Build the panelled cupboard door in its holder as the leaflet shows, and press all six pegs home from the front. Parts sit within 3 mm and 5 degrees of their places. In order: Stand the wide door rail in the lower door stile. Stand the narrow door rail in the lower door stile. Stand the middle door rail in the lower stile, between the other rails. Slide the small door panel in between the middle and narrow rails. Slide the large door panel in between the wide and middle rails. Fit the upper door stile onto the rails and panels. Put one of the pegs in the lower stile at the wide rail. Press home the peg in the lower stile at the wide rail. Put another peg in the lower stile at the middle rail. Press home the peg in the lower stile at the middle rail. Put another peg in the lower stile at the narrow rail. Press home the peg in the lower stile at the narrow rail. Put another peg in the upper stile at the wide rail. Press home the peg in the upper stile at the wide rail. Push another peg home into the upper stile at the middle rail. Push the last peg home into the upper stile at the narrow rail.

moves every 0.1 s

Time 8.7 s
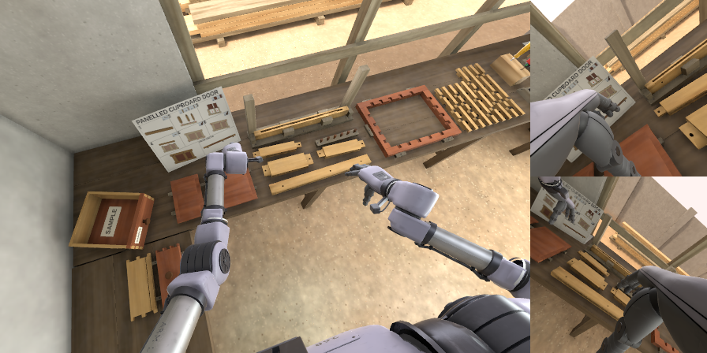C569 R581674306500600500469500595096t515488623i526605624m505606625r484606622l460602603e640603223 L472704348500600500531500405096t515512623i526395624m505394625r484394622l460398603e466631246 E482569

hold
E504491
E513469
E522447
E525441
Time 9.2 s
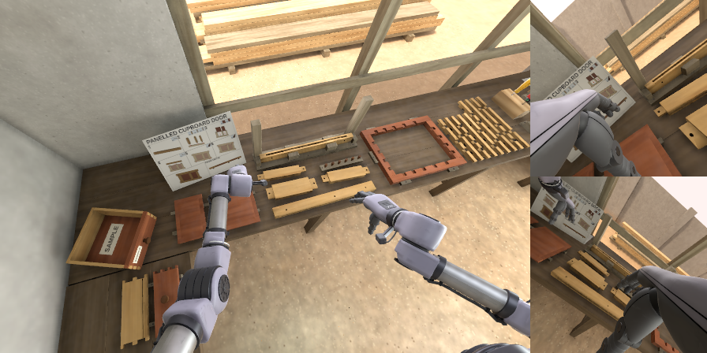C562 R585676299500600500475500597096t515488623i526605624m505606625r484606622l460602603e639606212 L479706347500600500525500403096t515512623i526395624m505394625r484394622l460398603e466634246 E485561

E519455
hold
hold
hold
hold
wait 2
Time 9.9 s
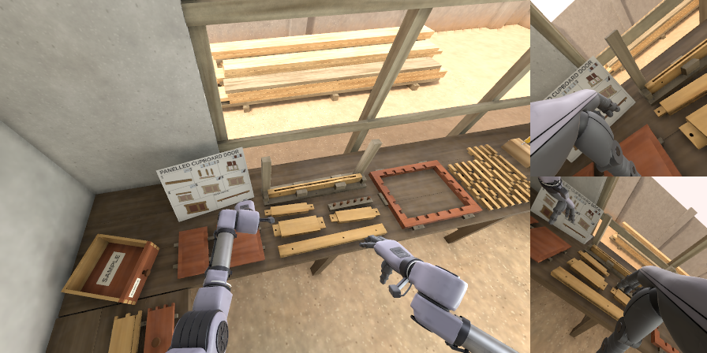C555 R588678293500600500480500598096t515488623i526605624m505606625r484606622l460602603e638608203 L485708346500600500520500402096t515512623i526395624m505394625r484394622l460398603e467636246 E488554

R501499504501502500500t500501500i500499500m500499500r500499500l500499501 L489501500502497501500
R502498508502503500500t500504501i500496501m500495500r500495500l501497502 L476502499504493502500
R502498510502504501500i500495501 L463503498506489502500
R502497512502505501500t500505501i500496501m500495500r500495500 L457502497507488503500
R502496514502506501500t500508502i500497501m500500501l500498501 L449501495509486504500
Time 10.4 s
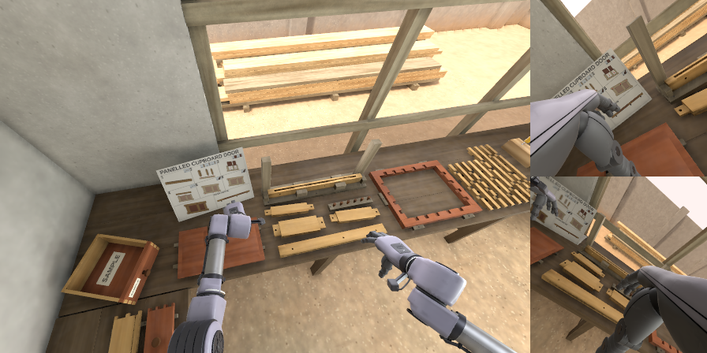C555 R589677297499600503486497599094t515492624i525600626m505601625r484601622l461598605e635613203 L471709346497600508533508406096t515512623i526395624m505394625r484394622l460398603e464641240 E488554

R502496516503506501500t500517502i499492501m500498500 L444499492510485505500
R503496518503507500500t500502500i500499500m500499500 L444496489511486505500
R503496520503508500500t500508501i500496501m500496500 L445492486513486506500
R501497521502508500500t500491499i500504499m500499500 L448487482516486506500
R502496523502508500500t500493499 L453481478519486506500
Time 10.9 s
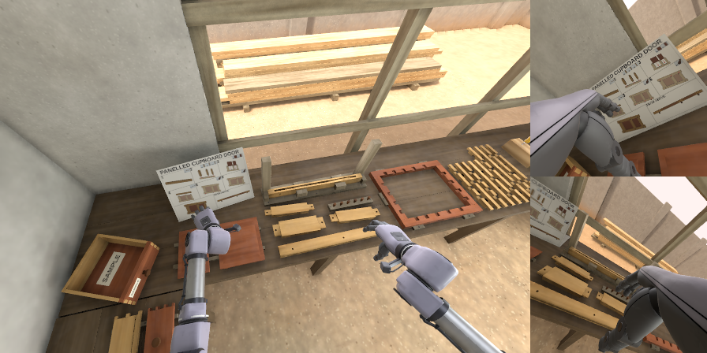C555 R590675307498600507499493600080t515502626i525596627m505598626r485600622l461597606e625627204 L441705340483595528554532423096t515512623i526395624m505394625r484394622l460398603e457650226 E488554

R501496523501507500500 L459473473522487505500
R501496522501507500500 L466467468524489504500
R499496521500506500500 L471465465524491505500
R497496520500506500500 L472465463523494506500
R497496519500505500500 L473466464520497507500
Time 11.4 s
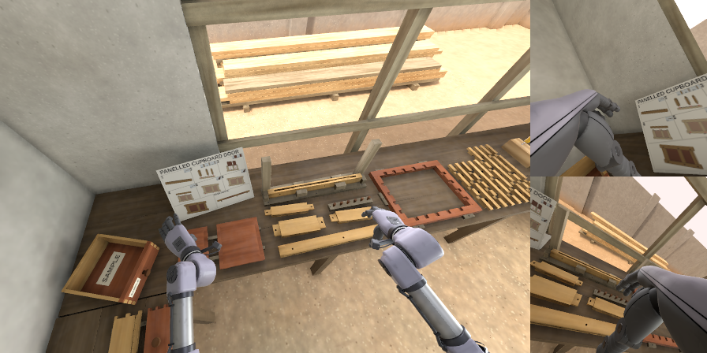C555 R590673319499600508511492599089t515494625i525599626m505599626r485600622l461597606e612641213 L422687324469574560562563454096t515512623i526395624m505394625r484394622l460398603e458657202 E488554

R497497517499504500500 L472467463517499508500
R497497516498504500500 L472467462515501509500
R497497515498504500500 L473466461513503511500
R496497514498503499500 L476465460511504512500
R497497512498502499500 L480465461510506512500
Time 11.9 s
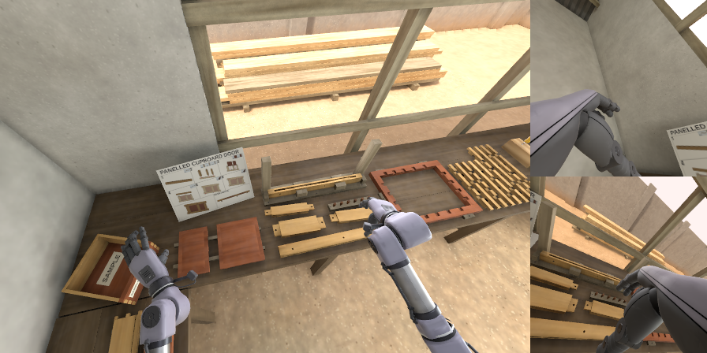C555 R588672327499600505518496598089t515494625i525599626m505599626r485600622l461597606e601647224 L407668305461550577548583471096t515512623i526395624m505394625r484394622l460398603e449657178 E488554

R497497511498502499500 L483463460509508513500
R497497510498502499500 L487461459508509514500
R497497509498502499500 L492461461507509514500
R497497507 L496462465506510513500
R498498506499501500500 L501464469505511512500
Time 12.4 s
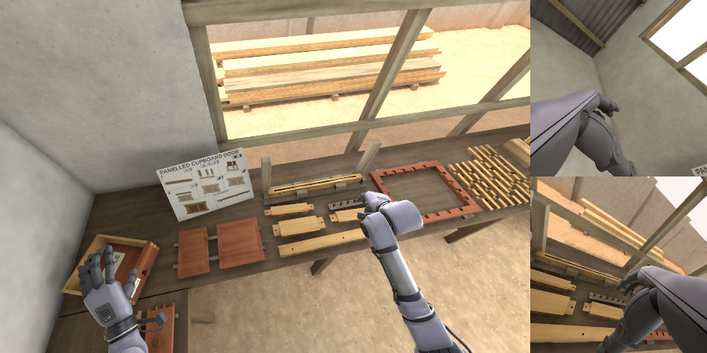C555 R587670332500600501521499598089t515494625i525599626m505599626r485600622l461597606e594649231 L402647284466529589522595478096t515512623i526395624m505394625r484394622l460398603e432647154 E488554

R498499505499501500500 L504468475505510510500
L507473480505509508500
L508477484504508506500
L507483488503507505500
L506488492502505504500
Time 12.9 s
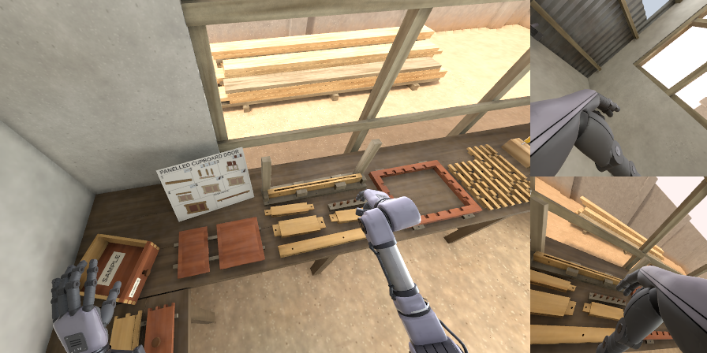C555 R587670334500600500522500597089t515494625i525599626m505599626r485600622l461597606e592649233 L406633274478519596505598482096t515512623i526395624m505394625r484394622l460398603e419636143 E488554

L504493496
hold
hold
hold
B499498504
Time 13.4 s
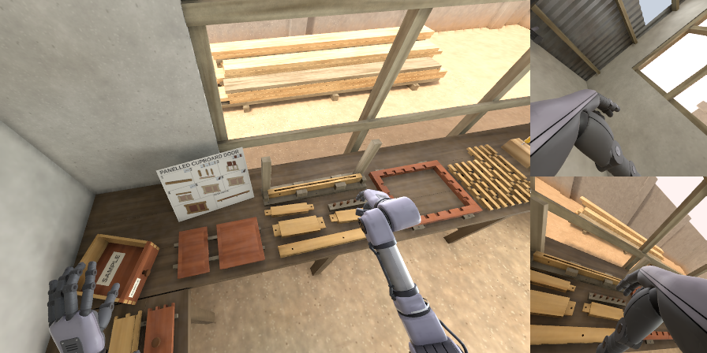C555 R587670334500600500522500597089t515494625i525599626m505599626r485600622l461597606e592649233 L407631273480518596503598483096t515512623i526395624m505394625r484394622l460398603e417634142 E488554

B498493515
R500500500 B497485532
B495477548
B494471560
B493467567
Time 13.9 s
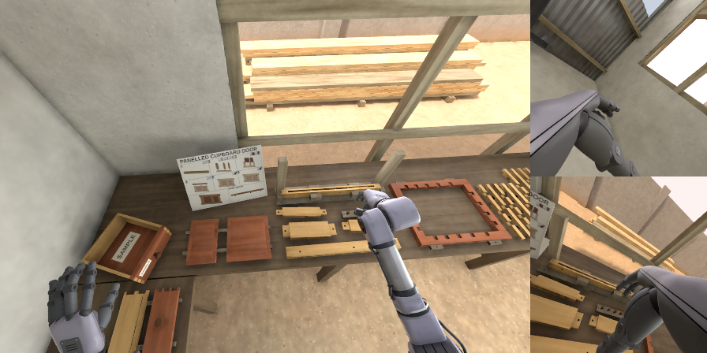C555 R586670334500600500522500597089t515494625i525599626m505599626r485600622l461597606e591649231 L407631273480518596503598483096t515512623i526395624m505394625r484394622l460398603e414634144 E488554

B493466568
B493467568
B494470561
B495476550
B497484534
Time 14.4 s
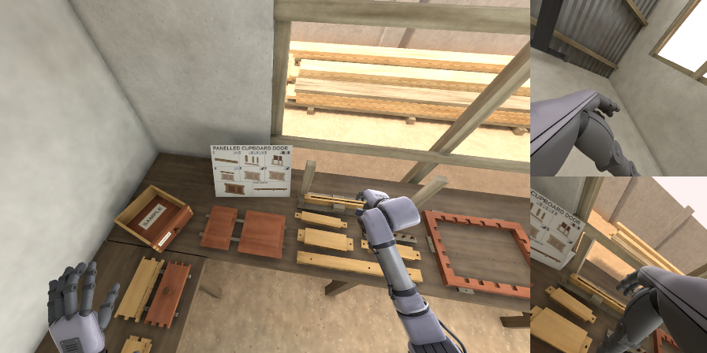C555 R587670334500600500522500597089t515494625i525599626m505599626r485600622l461597606e591649232 L407631273480518596504598483096t515512623i526395624m505394625r484394622l460398603e415634143 E488554

B498491518
hold
hold
hold
hold
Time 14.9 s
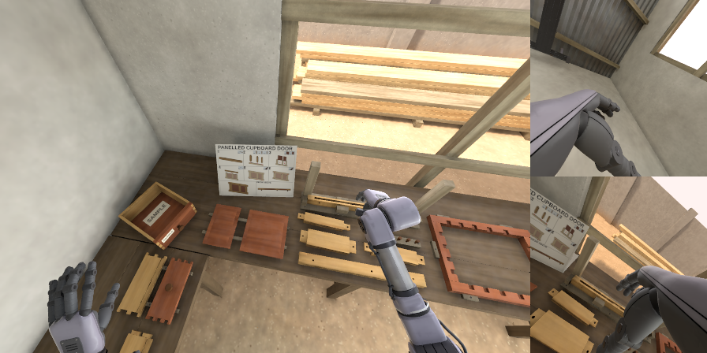C555 R586670334500600500522500597089t515494625i525599626m505599626r485600622l461597606e592649233 L407631273480518596503598483096t515512623i526395624m505394625r484394622l460398603e417634142 E488554

hold
hold
R500503500 L500502500e500503500
R500507500e500507500 L500507500e500507500
R500511500e500512500 L500512500e500511500
R500514500e500515500 L500515500e499515500
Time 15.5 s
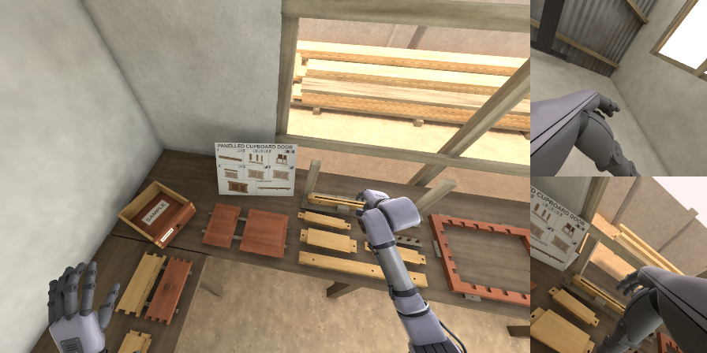C555 R586670334500600500522500597089t515494625i525599626m505599626r485600622l461597606e592648233 L407631273480518596503598483096t515512623i526395624m505394625r484394622l460398603e417633142 E488554

R500518500e500519500 L500519500e500519500
R500523500e499521499 L500522500e504523500
R500526500e498522498 L500526500e512527501
R500525500e499521499 L500525500e511526501
R500521500e500520500 L501521500e504522500
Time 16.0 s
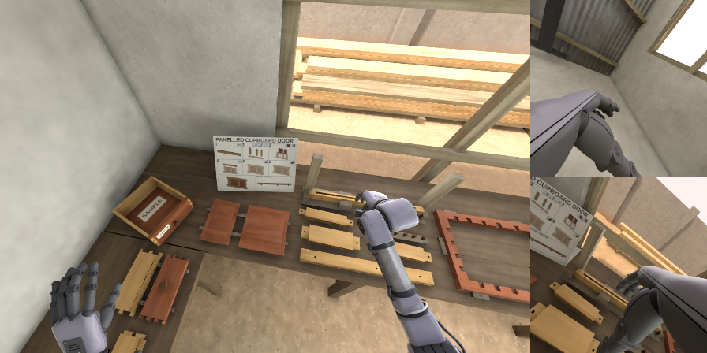C555 R587672334500600500522500597089t515494625i525599626m505599626r485600622l461597606e591648233 L407633273480518596504598483096t515512623i526395624m505394625r484394622l460398603e420635142 E488554

R499520500e500520500 L500520500e500520500
R500520500e500521500 L500521500e500521500
R500519500e501520500 L500520500e498520500
R500520500e500521500 L500520500e499521500
R500520500e500521500 L500520500e499520500
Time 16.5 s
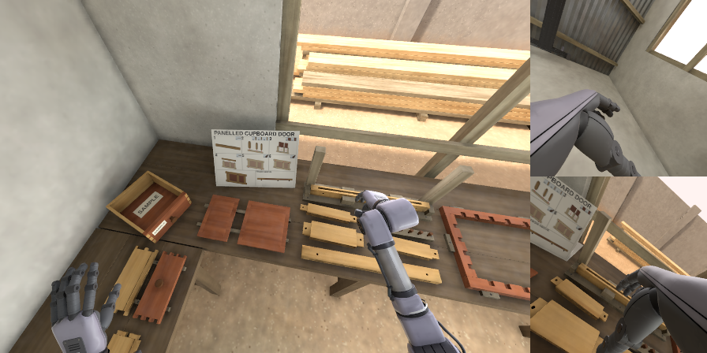C555 R586671334500600500522500597089t515494625i525599626m505599626r485600622l461597606e591648233 L407633273480517596503598483096t515512623i526395624m505394625r484394622l460398603e420635142 E488554

R500521500e500520500 L500521500e501521500
R500521500e500521500 L500521500e500521500
R500520500e500521500 L500519500e498520500
R500520500e500520500 L500520500e501521500
R500521500e500521500 L500521500e501521500
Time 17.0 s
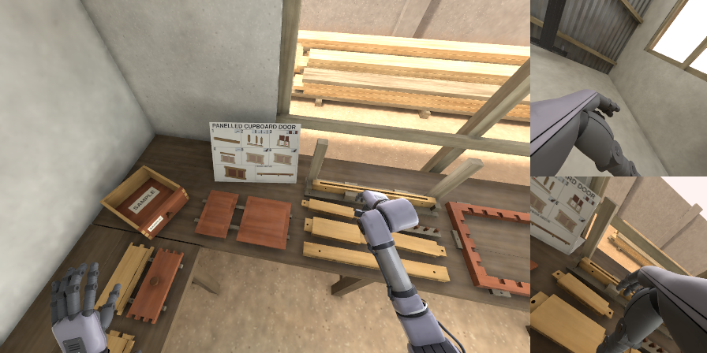C555 R586672334500600501522500597089t515494625i525599626m505599626r485600622l461597606e591648233 L407633273480518596503598483096t515512623i526395624m505394625r484394622l460398603e421635142 E488554

R500520500e500521500 L501520500e499520500
R500520500e500520500 L500520500e500521500
R500519500e501520500 L500520500e499520500
R501520500e501521500 L500521500e499520500
R500521500e500521500 L500521500e499521500
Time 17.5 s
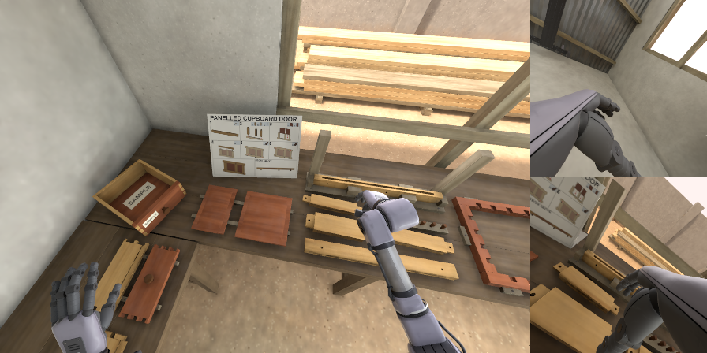C555 R587671334500600500522500597089t515494625i525599626m505599626r485600622l461597606e592648233 L407633273480518596503598483096t515512623i526395624m505394625r484394622l460398603e420635142 E488554

R500521500e500521500 L500521500e500521500
R500521500e500521500 L500521500e501521500
R500522500e500521500 L500522500e501522500
R500520500e500521500 L500520500e499520500
R500520500e500521500 L500520500e499520500
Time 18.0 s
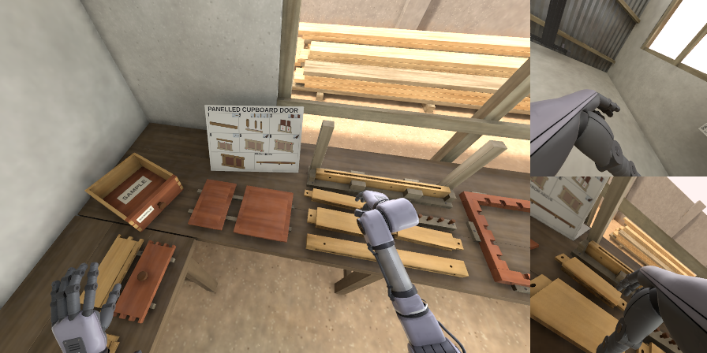C555 R587671334500600500522500597089t515494625i525599626m505599626r485600622l461597606e591649233 L407633273480518596503598483096t515512623i526395624m505394625r484394622l460398603e420636142 E488554

R500520500e500521500 L500520500e499520500
R500519500e500520500 L500519500e497519500
R500517500e501520501 L500518500e493517499
R500513500e502518502 L500513500e488512499
R500509500e501512501 L500509500e491508499
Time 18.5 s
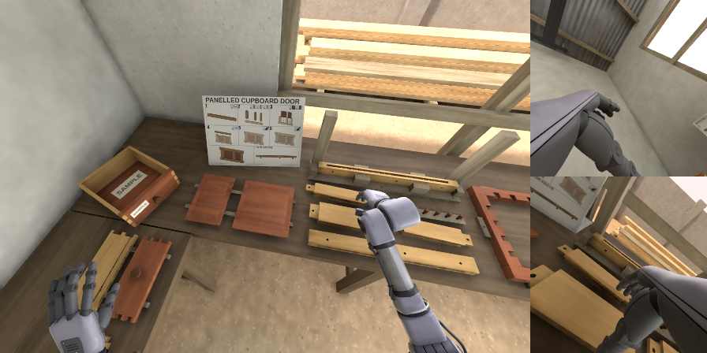C555 R587670334500600501522500597089t515494625i525599626m505599626r485600622l461597606e592648233 L407631273480518596503598483096t515512623i526395624m505394625r484394622l460398603e417633142 E488554

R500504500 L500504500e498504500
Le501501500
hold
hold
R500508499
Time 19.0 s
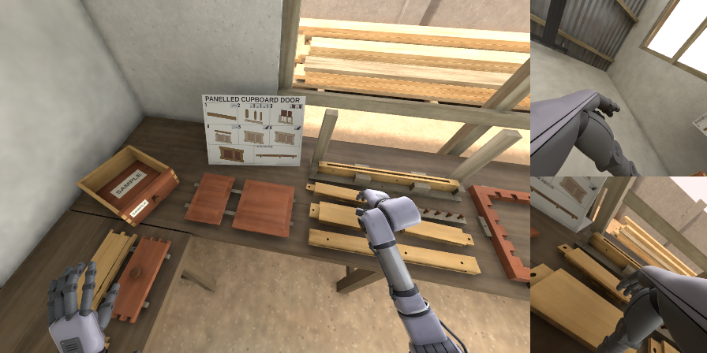C555 R587670334500600501522499597089t515494625i525599626m505599626r485600622l461597606e592649233 L407631273480518596503598483096t515512623i526395624m505394625r484394622l460398603e417634142 E488554

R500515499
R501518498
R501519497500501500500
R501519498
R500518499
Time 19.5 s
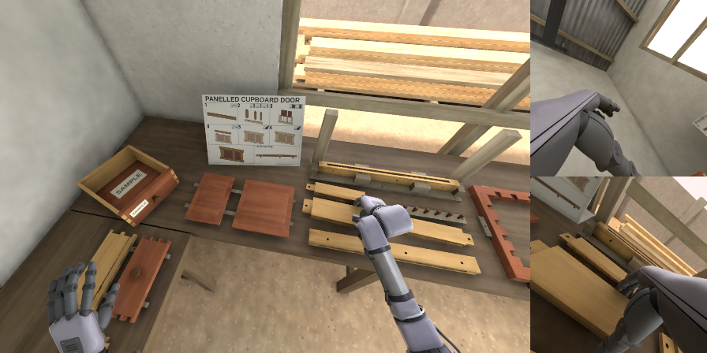C555 R587679333500600500523500597090t515494625i525599625m505599626r485600622l461597606e590650230 L407631273480518596503598483096t515512623i526395624m505394625r484394622l460398603e417634142 E488554

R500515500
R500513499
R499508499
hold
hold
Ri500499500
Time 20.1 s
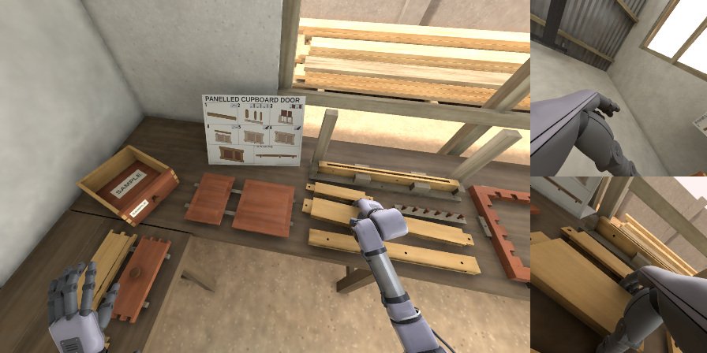C555 R587684333500600500523500597090t515494625i525600625m505599626r485600622l461597606e588651229 L407631273480518596503598483096t515512623i526395624m505394625r484394622l460398603e417634141 E488554

R500498500
R500488500
R499477501
R493475503499502500500
R487480506499504500500
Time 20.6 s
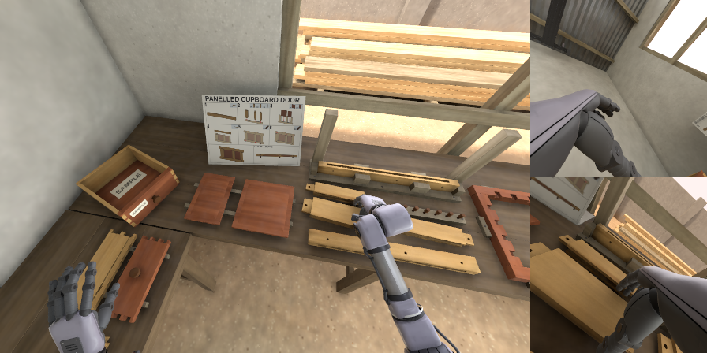C555 R586676333500600500524500597089t515495625i525599625m505599626r485600622l461597606e588651231 L407631273480518596504598483096t515512623i526395624m505394625r484394622l460398603e417634142 E488554

R484489507500503500500
R486497507501502500500
R492501504
R497501502500501500500
hold
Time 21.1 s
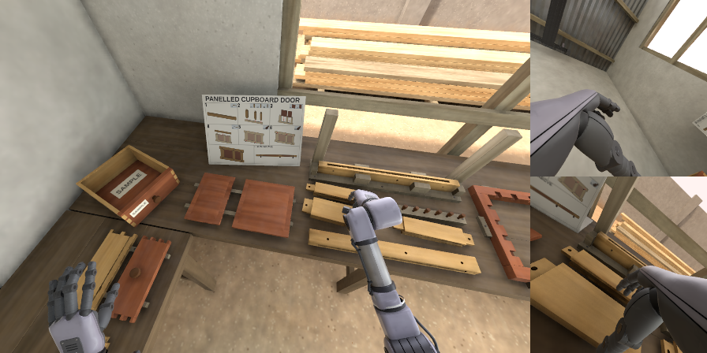C555 R580673336500600501528500596089t515495625i525599625m505599626r485600622l461597606e580652235 L407631273480518596503598483096t515512623i526395624m505394625r484394622l460398603e417634142 E488554

hold
R500507499
R500514499500501500500
R500518499
R500519500
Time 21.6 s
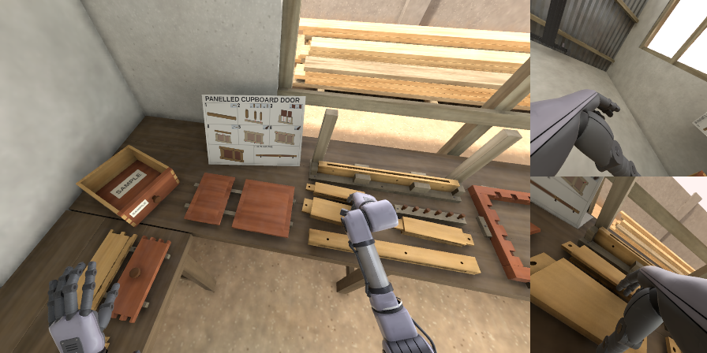C555 R580678336500600500529500596089t515495625i525599625m505599626r485600622l461597606e579653234 L407631273480518596503598483096t515512623i526395624m505394625r484394622l460398603e417634142 E488554

R500515500
R500512500
R500506500
R500503500
hold
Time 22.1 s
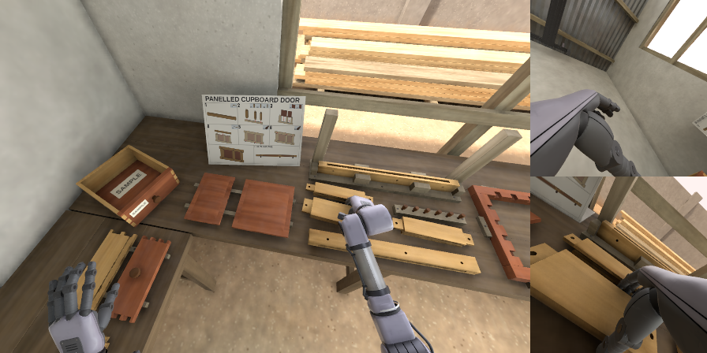C555 R580684336500600501529500596089t515495625i525599625m505599626r485600622l461597606e578653233 L407631273480518596503598483096t515512623i526395624m505394625r484394622l460398603e417634142 E488554

hold
Rt500501500i500498500m500499500r500499500l500499501
Rt500504500i499494500m500495500r500495500l501496502
Rt500504500
Rt500504500i500495500m500495500r500495500
Rt500504500i499495500m500495500r500495500l501496501
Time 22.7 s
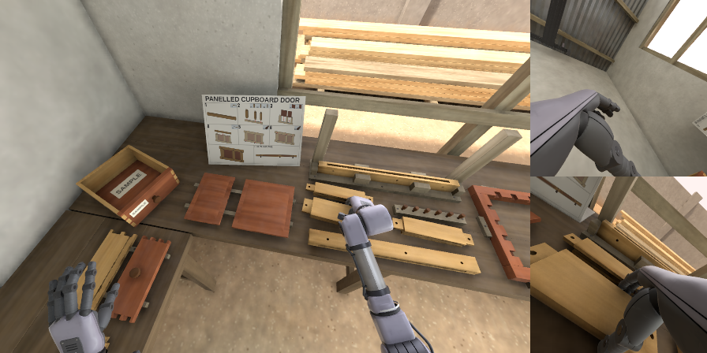C555 R580684336500600500529500596079t515499625i525592625m505594625r485594622l462593607e578653233 L407631273480518596503598483096t515512623i526395624m505394625r484394622l460398603e417634142 E488554

Rt500504500i499494500m500495500r500495500l501496502
Rt500499500i500499500m500495500r500495500l500498501
Ri500501500m500495500r500501500l501497501
Rm500495500r500501500l501494501
Rm500499500l501493501
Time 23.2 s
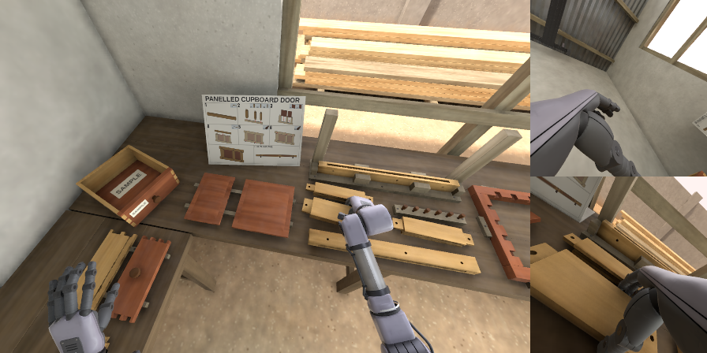C555 R580684336500600500529500596076t515498624i525591625m505587626r485592622l464587609e578653233 L407631273480518596503598483096t515512623i526395624m505394625r484394622l460398603e417634142 E488554

Rt500521500i499489500m500496499r500498500l500499500
Rt502543496i498478499m500491498r500495500l500499500
R500499500t503558488i498471497m500485497r501492500l500497501
R500493500i498471497l500495501
R500485501t504556487i498470496m500483497r500493500l500495501
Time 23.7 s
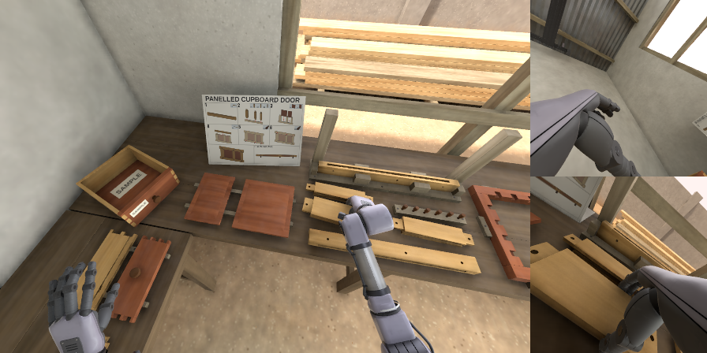C555 R580682336500600500529500596070t514502625i524588625m505587625r485589622l464587609e578653233 L407631273480518596503598483096t515512623i526395624m505394625r484394622l460398603e417634142 E488554

R499476505502498501500l500495501
R496469512505495502500l500495501
R491469524512489505500t505556486l500495501
R485474535518483509500l500495501
R481477539522481513500l500495501
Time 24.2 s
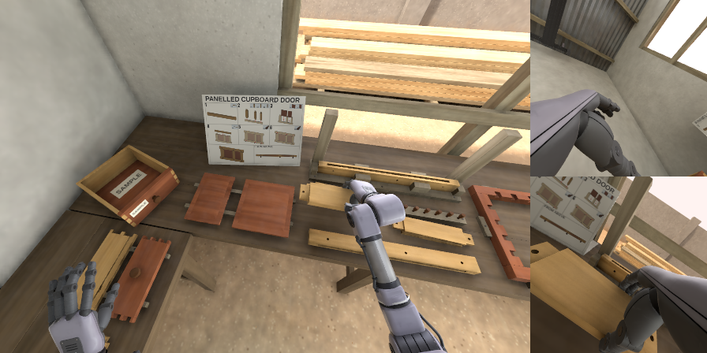C555 R575668348490598519511483598070t515502625i524588625m505587625r485589622l464587609e583651237 L407631273480518596503598483096t515512623i526395624m505394625r484394622l460398603e417634142 E488554

R479477540525482516500l499495501
R479477537526486519500l499495501
R482478532526491521500l499495501
R486478528525497524500l499495501
R491478525523501526500l499495501
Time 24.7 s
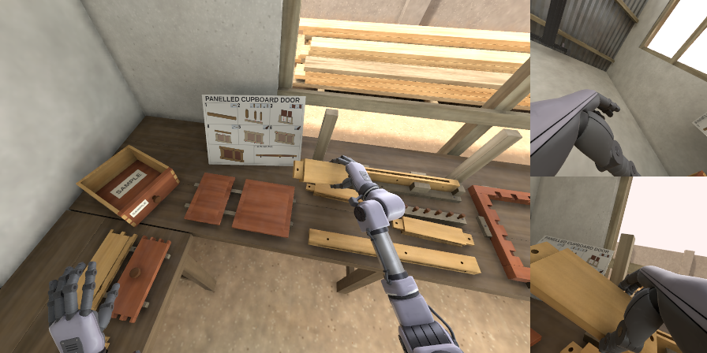C555 R564655367453570554509443582070t515502625i524588625m505587625r485589622l464587609e588648240 L407631273480518596503598483096t515512623i526395624m505394625r484394622l460398603e417634142 E488554

R495479522522505527500r500493500l499495501
R499481520520509528500i498471496l499495501
R503484516516513528500i498471496l499496501
R505484515514515528500i498471496l499496501e480503508
R506488515512517528500t506556486l499496501
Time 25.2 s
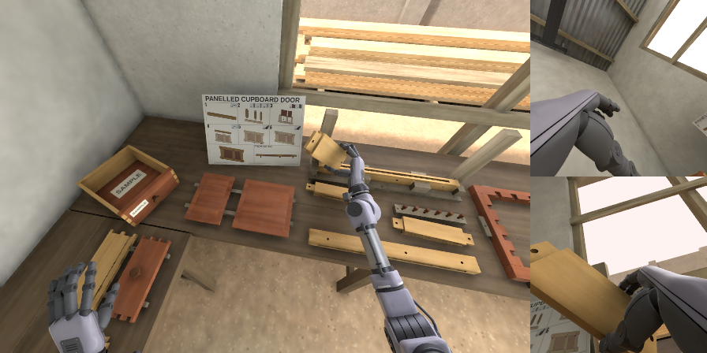C555 R564644377444520581555436553070t514502625i524587625m505586625r485589622l464587609e582649244 L407631273480518596503598483096t515512623i526395624m505394625r484394622l460398603e417634142 E488554

R509492515509519527500l498496501
R510496513507520527500l498496501
R511499512505522526500l498496501
R509502510502522524500l498497501
R508502509499521523500l498497501
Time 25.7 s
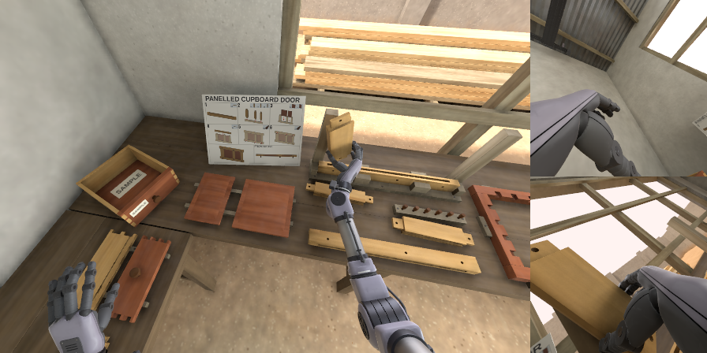C555 R571642384478492597593468518070t515502625i524587625m505587625r485589622l464587609e568648252 L407631273480518596503598483096t515512623i526395624m505394625r484394622l460398603e417634142 E488554

R506502508498520521500l498497500
R504502507497517517500l498497500
R501503506496514514500i498471496l497497500
R500503504495512512500i498471496l498496501
R499502503495509509500i498471496l498496501
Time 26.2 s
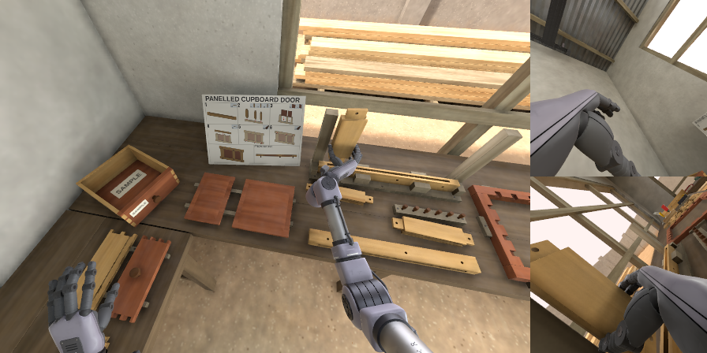C555 R574644387508496600600496492070t515502625i524587625m505587625r485589622l464586609e559643261 L407631273480518596503598483096t515512623i526395624m505394625r484394622l460398603e417634142 E488554

R498501502496506507500i498471496l498496501
Ri498471496l497497500
Ri498471496l497497500
R500500500i498471496l497496500
Ri498471496l497495501
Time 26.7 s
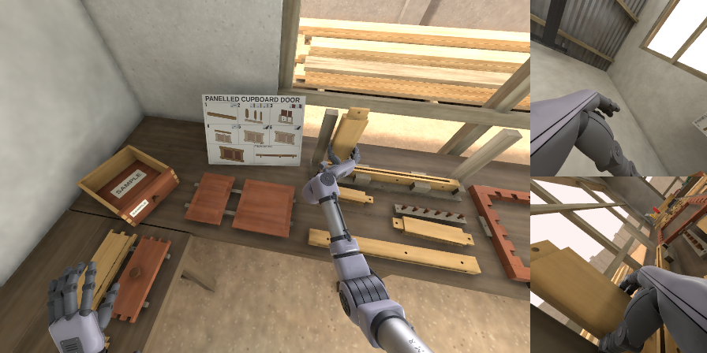C555 R573645387512499599599500488070t515502625i524587625m505587625r485589622l464586609e557642263 L407631273480518596503598483096t515512623i526395624m505394625r484394622l460398603e416634142 E488554

R500500501500501500500i498471496l497495501
R500501500499502499500i498471496l497495501
R499502500498504499500i498471496l497496500
R499503499498504499500i498471496l497496500
R499504500499503499500i498471496l497496500
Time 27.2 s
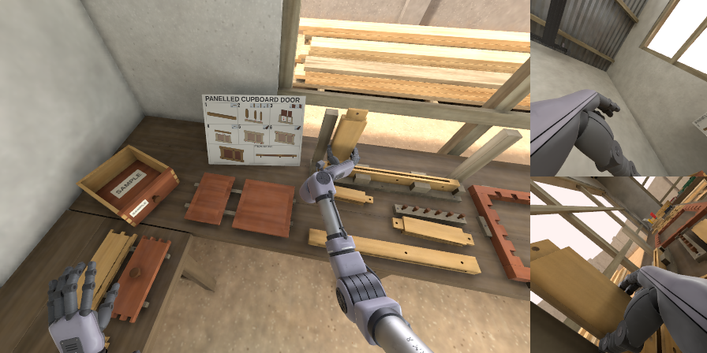C555 R573646387517502599599498483070t515502625i524587625m505587625r485589622l464584609e555641264 L407631273480518596503598483096t515512623i526395624m505394625r484394622l460398603e417634142 E488554

R500504500499503499500i498471496l497495501
R500503500i498471496l497496501
R500504500499501500500i498471496l496497500
R500506500i498471496l496497500
R500506500t506556486i498471496l496497500
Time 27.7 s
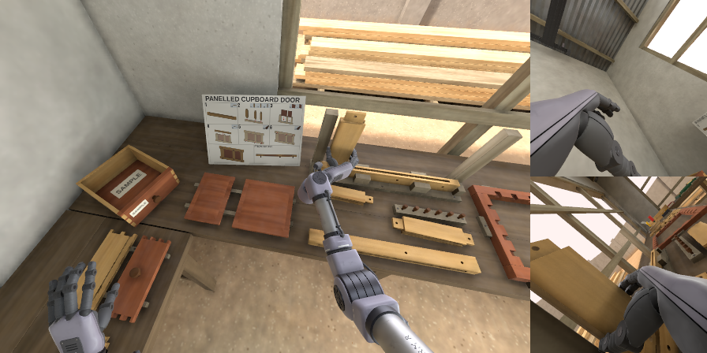C555 R573649386519503598598497481070t515502625i524588625m505587625r485589622l464583609e554640265 L407631273480518596503598483096t515512623i526395624m505394625r484394622l460398603e417634142 E488554

R500505500i498471496l495500500
R500506500i498471496l495500500
R500508500i498471496l495500500
R500505501i498471496l495499500
R500504501i498471496l495498500
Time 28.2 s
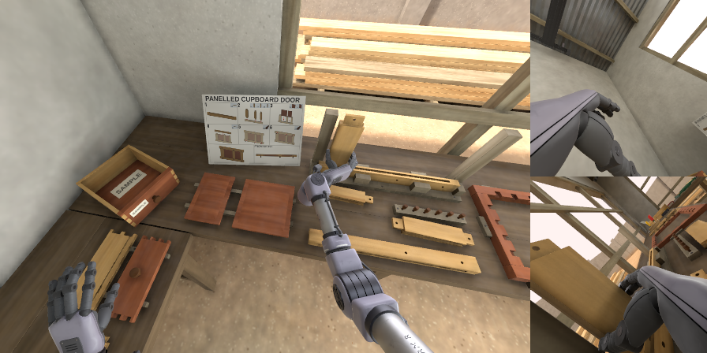C555 R574652386519503598598497481070t516502625i524588625m505587625r485589622l464584608e553639266 L407631273480518596503598483096t515512623i526395624m505394625r484394622l460398603e416634142 E488554

R500504501i498471496l495498500
R500505500i498471496l495499500
R500505500i498471496l495499500
R500505501i498471496l495499500
R500504501i498471496l494499500
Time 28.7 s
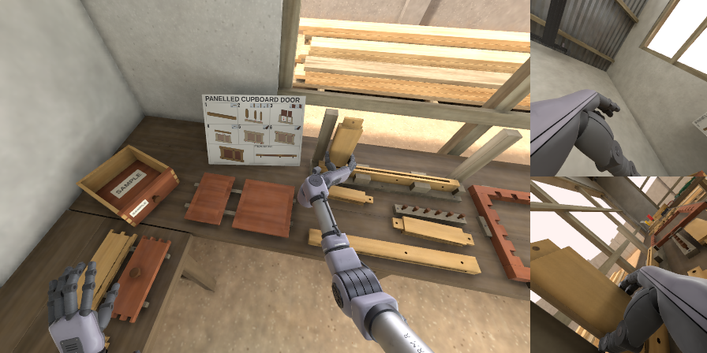C555 R574655387519503598598497481070t516502625i524588625m505587625r485589622l464584608e553638267 L407631273480518596503598483096t515512623i526395624m505394625r484394622l460398603e416634142 E488554

R500505500i498471496l494499500
R500505500i498471496l494499501
R500505501i498471496l494499501
Ri498471497l494498500
Ri498471497m500483498l494495500
Rt505556487i498471497l494495500
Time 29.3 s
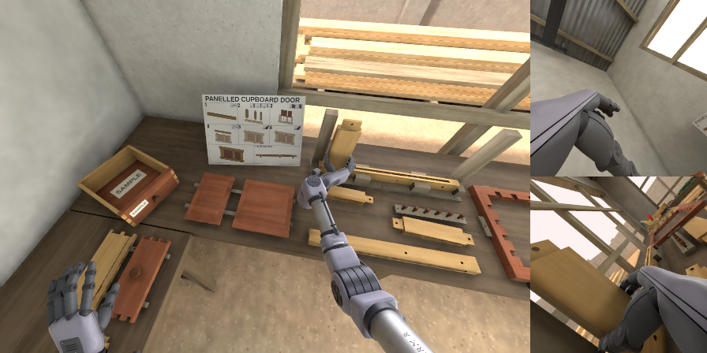C555 R573657387519503598598497481071t516502625i524588625m505587625r485589622l464584608e552638267 L407631273480518596503598483096t515512623i526395624m505394625r484394622l460398603e417634142 E488554

Ri498471496l494498500
Rt504543493i499477498m500487498r500495500l496499500
Rt501515500i500492500m500495500r500498500l498500500
Rt500499500i500500501m500501500r500501500
Ri500501500l500501500
Rm500502500r500501500l500502500
Rt500501500i500500499r500501500
Rt500499500i500502500m500503500r500503500l500502500
Rt500495500i501507500m500508500r499507500l498512498
Rt500491499i501510500m500511500r499509500
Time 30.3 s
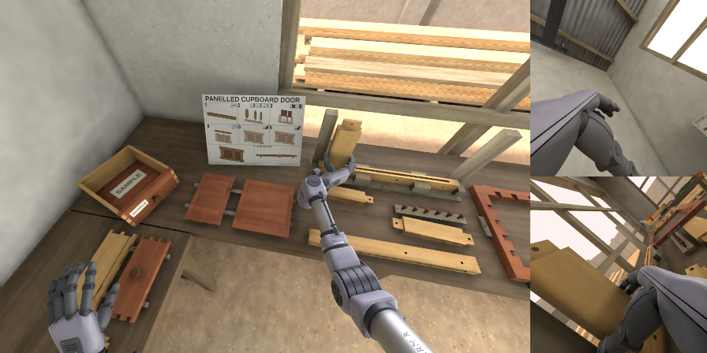C555 R573657387519503598598498481080t516497624i525593625m505592625r485594622l463589608e552638268 L407631273480518596503598483096t515512623i526395624m505394625r484394622l460398603e417634142 E488554

Rt500491499i501510500m500512500r499510500l498511496
Rt500496500
Rr500503500
R500501499i500499500
R499501494
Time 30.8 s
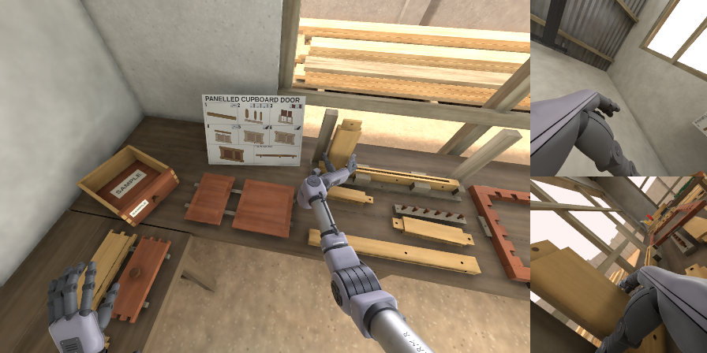C555 R573657386519503598598498481096t515490624i526603625m505604625r484604622l461597606e552638267 L407631273480518596503598483096t515512623i526395624m505394625r484394622l460398603e416634142 E488554

R498500488
R496500481
R495500476
R496500475
R496500477
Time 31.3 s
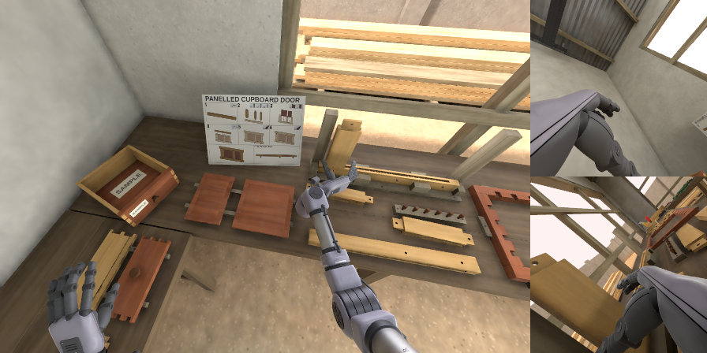C555 R571657376519503598598498481096t515490624i526603625m505604625r484604622l461597606e553646256 L407631273480518596503598483096t515512623i526395624m505394625r484394622l460398603e416634142 E488554

R498500487
hold
R500499501
hold
R500499500501499499500t500504501i500497501m500499500l501497501
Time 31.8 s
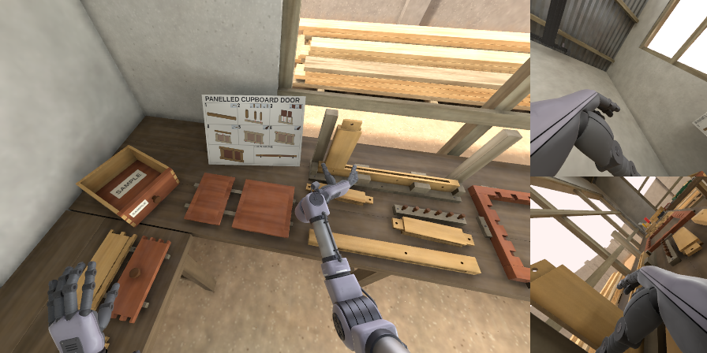C555 R571657373519503598598497481096t515490624i526603625m505604625r484604622l461597606e553648252 L407631273480518596503598483096t515512623i526395624m505394625r484394622l460398603e416634141 E488554

R499494499503496496500t500507501i499493501m500495500r500496500l501494502
R499487498505491492500t499510500i499490500m500492500r501493500l502493503
R497481496507486487500t499511500i499489500m500490500r501490499l501495502
R496478495508483484500t500510500i499491500m500489500r501490499l501496500
R493477493507480480500t500505500i500496500m500489500r501490500l501496500
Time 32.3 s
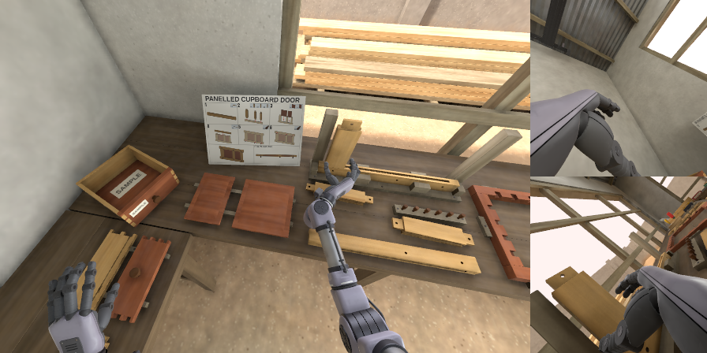C555 R569649372500492600598481499072t515504625i524589626m505592625r485593621l464587610e557651245 L407631273480518596503598483096t515512623i526395624m505394625r484394622l460398603e416634142 E488554

R491479492505478477500t500505500i500497500m500495500r500495500
R489487492501478475500t500504500i500497500m500496500r501495500
R488495492499478474500t500505500i500499500m500499500
R489503493496479474500t501521498i499490499m500493499
R490509494492480474500t500501500i500499500m500499500r500499500
